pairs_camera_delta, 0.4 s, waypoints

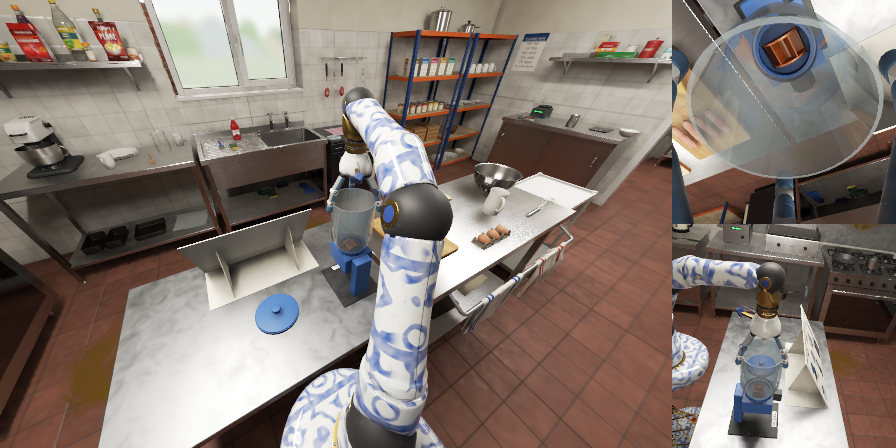R 52 -71 663, 0 79 62, -87 -30 38, 142, tips 0 -80 147, 69 40 147, -69 40 147. Base. Camera 714, 0 -79 -61

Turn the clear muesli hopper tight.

position x=-1 y=+1 z=+0 rotation rx=+0.0 ry=+0.3 rz=+0.2 grip=-4 thumb thumb_x=+0 thumb_y=+5 thumb_z=-1 index index_x=-4 index_y=-2 index_z=-1 middle middle_x=+3 middle_y=-2 middle_z=-1 | base forward=+0 left=+0 turn_left=+0.0
